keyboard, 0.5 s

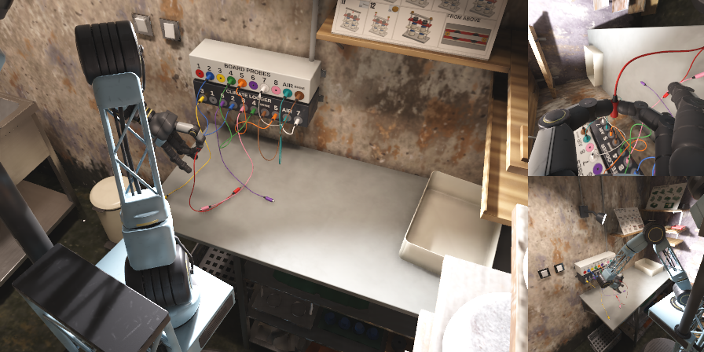R -219 924 1024, 82 55 -16, -51 83 22, 5, tips 0 -17 157, 30 95 176, 0 11 160, -30 95 176. Base. Camera 1239, -1 72 70, 100 2 0

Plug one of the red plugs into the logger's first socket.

> r201 s3 k2 q1 l5 x5
